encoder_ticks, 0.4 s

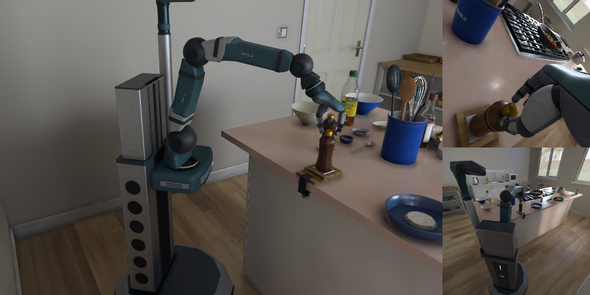R joints 9 5 94 44 0, 592 -68 161, 0 0 -100, 99 -15 0, 18, tips 15 24 124, 16 70 125, 7 44 75. Torso joints 481. Base. Camera 457 -1208 578, -18 90 -41, 98 20 2
2149,2104,3112,2554,2048,18,15,24,124,16,70,125,7,44,75,481,0,0,2048

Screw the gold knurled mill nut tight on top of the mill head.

2149,2104,3112,2554,2048,12,15,28,124,16,65,125,6,44,75,481,0,0,2048
